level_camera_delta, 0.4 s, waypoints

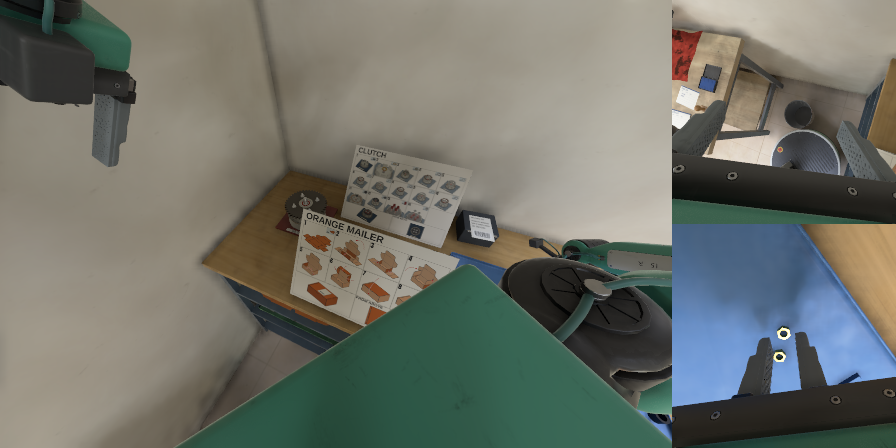R 625 676 312, 0 100 0, 82 0 57, 23. L -251 100 154, -56 80 -21, 25 40 88, 110. Base. Head -30 49. Camera 719, 0 75 66, 100 0 0

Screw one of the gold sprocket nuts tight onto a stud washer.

R500525501499496500500 L500500501 B500500500 E501500
